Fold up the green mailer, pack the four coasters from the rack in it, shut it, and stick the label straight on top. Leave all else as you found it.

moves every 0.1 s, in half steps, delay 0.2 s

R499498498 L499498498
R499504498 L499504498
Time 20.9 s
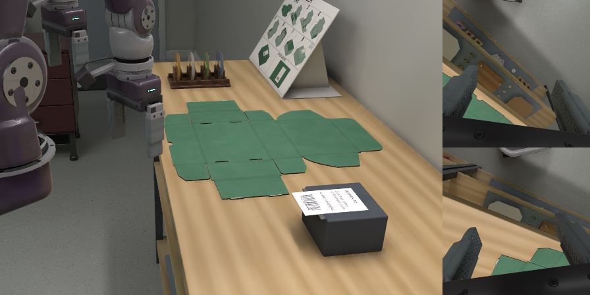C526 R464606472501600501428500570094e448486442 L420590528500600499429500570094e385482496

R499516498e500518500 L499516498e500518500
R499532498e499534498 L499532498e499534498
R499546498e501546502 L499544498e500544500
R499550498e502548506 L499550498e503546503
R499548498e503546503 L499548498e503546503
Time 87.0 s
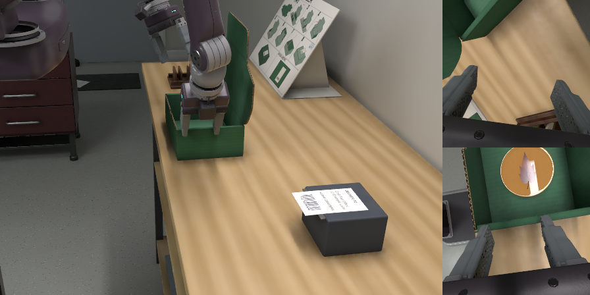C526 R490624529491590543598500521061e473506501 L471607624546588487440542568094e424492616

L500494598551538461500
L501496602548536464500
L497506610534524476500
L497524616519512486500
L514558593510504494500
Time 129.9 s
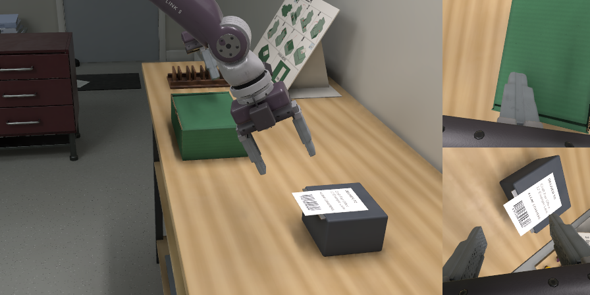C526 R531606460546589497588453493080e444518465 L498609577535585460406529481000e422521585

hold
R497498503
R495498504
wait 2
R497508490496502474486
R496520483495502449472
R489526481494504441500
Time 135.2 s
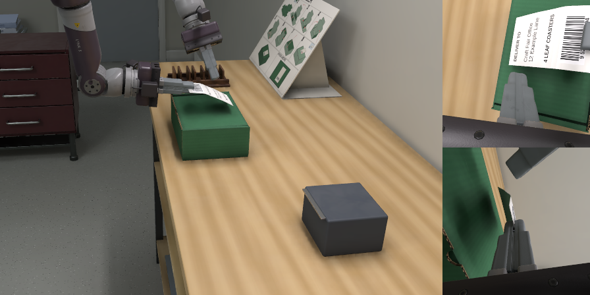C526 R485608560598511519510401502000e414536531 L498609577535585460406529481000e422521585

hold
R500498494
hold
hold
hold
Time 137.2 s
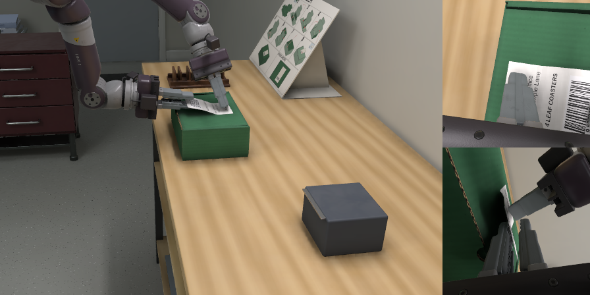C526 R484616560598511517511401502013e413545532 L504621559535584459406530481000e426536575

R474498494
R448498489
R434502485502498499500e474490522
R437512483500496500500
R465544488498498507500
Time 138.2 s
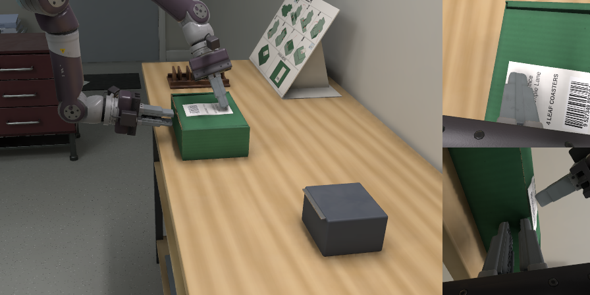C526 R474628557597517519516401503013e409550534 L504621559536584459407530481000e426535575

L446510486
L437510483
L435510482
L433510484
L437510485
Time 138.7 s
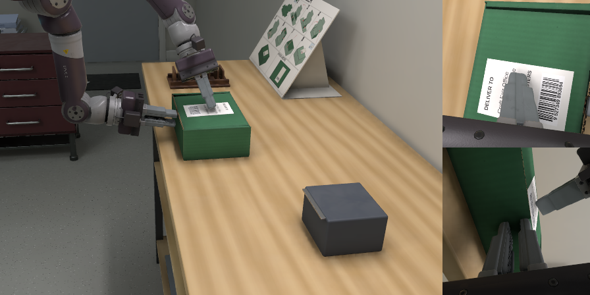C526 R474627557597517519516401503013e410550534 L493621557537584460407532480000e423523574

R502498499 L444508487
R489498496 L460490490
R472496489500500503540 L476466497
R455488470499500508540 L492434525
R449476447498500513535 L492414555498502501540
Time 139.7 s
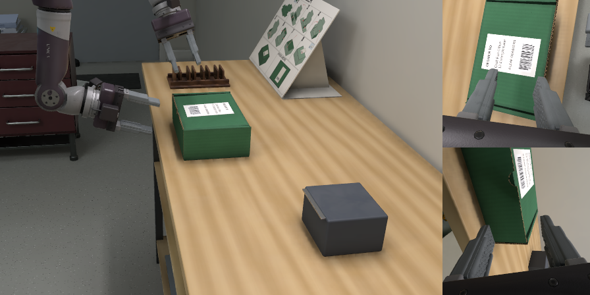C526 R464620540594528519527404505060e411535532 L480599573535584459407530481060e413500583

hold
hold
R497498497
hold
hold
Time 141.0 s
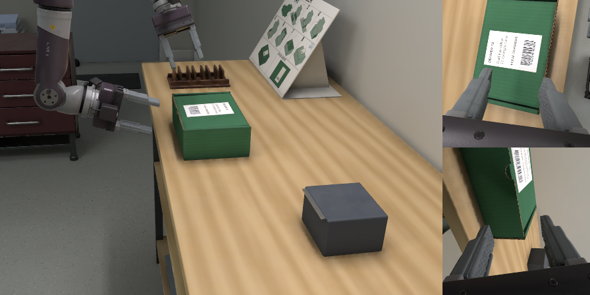C526 R464620540594527518527404505060e411535532 L481599573535584459406530481060e413500583

hold
hold
hold
hold
hold
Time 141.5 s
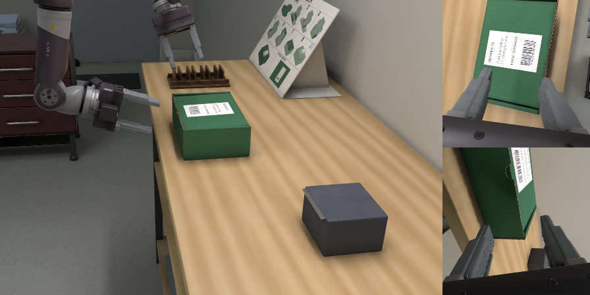C526 R464620540594527518527404505060e411535532 L481599573535584459406530481060e413500583

hold
hold
hold
hold
hold
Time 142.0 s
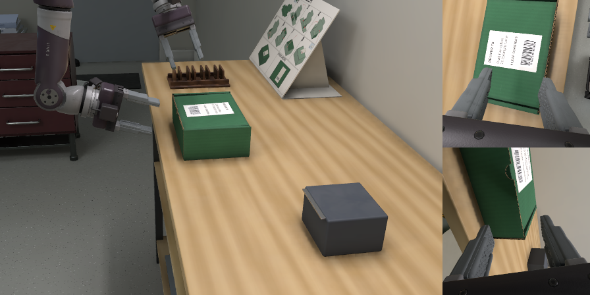C526 R464620540594527518527404505060e411535532 L481599573535584459406530481060e413500583

done
